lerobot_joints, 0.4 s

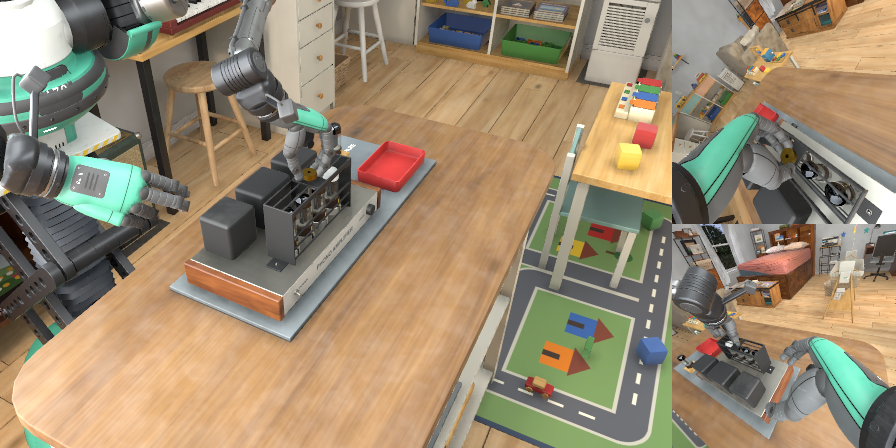R joints 61 60 -42 114 -85 57 -139, 488 -95 261, -21 68 -71, 96 30 0, 69, tips 15 5 124, 24 89 126, 6 89 125, -10 40 66, -22 39 59. L joints 116 28 -111 90 79 -102 128, 551 170 188, 0 -1 -100, -32 -95 1, 18, tips 13 -28 124, 24 -62 124, 6 -61 125, -10 -42 56, -22 -41 51. Torso joints 241. Base. Camera 1110 -512 738, -48 64 -60, 81 59 0
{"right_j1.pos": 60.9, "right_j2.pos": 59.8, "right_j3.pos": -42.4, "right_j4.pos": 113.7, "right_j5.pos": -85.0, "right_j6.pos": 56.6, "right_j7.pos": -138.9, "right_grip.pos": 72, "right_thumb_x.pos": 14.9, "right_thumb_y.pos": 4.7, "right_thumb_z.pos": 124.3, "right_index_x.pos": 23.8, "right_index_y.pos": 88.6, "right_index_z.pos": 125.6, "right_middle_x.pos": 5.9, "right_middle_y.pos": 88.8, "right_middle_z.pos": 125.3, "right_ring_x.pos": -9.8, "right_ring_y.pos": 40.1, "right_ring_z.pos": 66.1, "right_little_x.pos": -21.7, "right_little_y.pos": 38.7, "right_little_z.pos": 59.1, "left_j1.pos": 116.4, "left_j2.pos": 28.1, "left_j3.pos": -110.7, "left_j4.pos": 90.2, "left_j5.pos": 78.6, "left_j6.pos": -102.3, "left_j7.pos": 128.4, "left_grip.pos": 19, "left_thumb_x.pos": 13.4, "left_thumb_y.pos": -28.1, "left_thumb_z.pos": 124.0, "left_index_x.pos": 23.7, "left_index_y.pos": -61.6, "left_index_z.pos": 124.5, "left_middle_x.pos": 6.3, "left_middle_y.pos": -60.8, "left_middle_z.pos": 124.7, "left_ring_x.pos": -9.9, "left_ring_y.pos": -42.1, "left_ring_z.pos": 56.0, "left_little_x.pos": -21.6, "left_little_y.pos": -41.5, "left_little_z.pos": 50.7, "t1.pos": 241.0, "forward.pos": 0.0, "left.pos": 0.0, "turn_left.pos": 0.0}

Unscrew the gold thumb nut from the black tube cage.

{"right_j1.pos": 60.7, "right_j2.pos": 59.6, "right_j3.pos": -42.6, "right_j4.pos": 113.5, "right_j5.pos": -85.2, "right_j6.pos": 56.4, "right_j7.pos": -139.0, "right_grip.pos": 72, "right_thumb_x.pos": 15.0, "right_thumb_y.pos": 4.5, "right_thumb_z.pos": 124.3, "right_index_x.pos": 23.8, "right_index_y.pos": 88.8, "right_index_z.pos": 125.6, "right_middle_x.pos": 6.0, "right_middle_y.pos": 88.6, "right_middle_z.pos": 125.3, "right_ring_x.pos": -10.1, "right_ring_y.pos": 40.2, "right_ring_z.pos": 66.8, "right_little_x.pos": -21.5, "right_little_y.pos": 38.6, "right_little_z.pos": 59.1, "left_j1.pos": 114.1, "left_j2.pos": 12.4, "left_j3.pos": -118.6, "left_j4.pos": 58.1, "left_j5.pos": 106.4, "left_j6.pos": -114.5, "left_j7.pos": 160.5, "left_grip.pos": 3, "left_thumb_x.pos": 18.4, "left_thumb_y.pos": -48.2, "left_thumb_z.pos": 117.9, "left_index_x.pos": 22.7, "left_index_y.pos": -54.6, "left_index_z.pos": 122.5, "left_middle_x.pos": 5.5, "left_middle_y.pos": -53.4, "left_middle_z.pos": 120.9, "left_ring_x.pos": -9.9, "left_ring_y.pos": -43.2, "left_ring_z.pos": 55.8, "left_little_x.pos": -20.9, "left_little_y.pos": -40.8, "left_little_z.pos": 51.1, "t1.pos": 243.0, "forward.pos": 0.0, "left.pos": 0.0, "turn_left.pos": 0.0}
